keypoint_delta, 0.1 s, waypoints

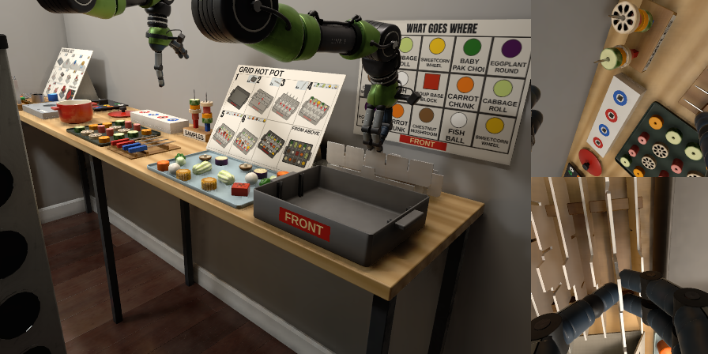R 262 242 888, -4 100 -5, -66 -6 -75, 0, tips 0 -8 144, 12 7 146, -12 7 146. L -307 117 1354, 16 84 52, -36 54 -76, 126, tips 0 75 145, 12 -74 147, -12 -74 147. Base. Camera 369, 0 35 94, 100 -1 0

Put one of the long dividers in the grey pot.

R477462470500499500500499500t500511495i500492497m500491496 L499499501501500496501502498 B499500500
